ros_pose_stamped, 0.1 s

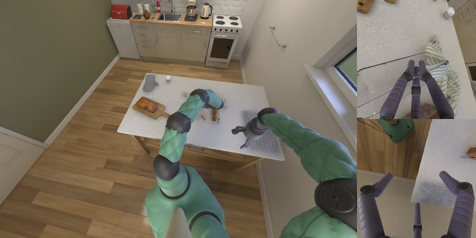R 490 75 312, 0 0 -100, 0 100 0, 102. L 562 553 126, -13 76 -63, 33 63 70, 12. Camera 16 60 974, 31 45 -84, 82 -57 0
right_pose: {position: {x: 0.4898, y: 0.0754, z: 0.3115}, orientation: {x: 0.000, y: -1.000, z: 0.001, w: 0.000}}
right_gripper: {position: 0.1019}
left_pose: {position: {x: 0.5621, y: 0.5528, z: 0.1261}, orientation: {x: -0.128, y: -0.894, z: -0.409, w: 0.129}}
left_gripper: {position: 0.0121}

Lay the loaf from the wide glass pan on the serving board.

right_pose: {position: {x: 0.4899, y: 0.0758, z: 0.3114}, orientation: {x: 0.000, y: -1.000, z: 0.000, w: 0.000}}
left_pose: {position: {x: 0.5827, y: 0.5490, z: 0.1263}, orientation: {x: -0.152, y: -0.865, z: -0.439, w: 0.191}}
left_gripper: {position: 0.0000}
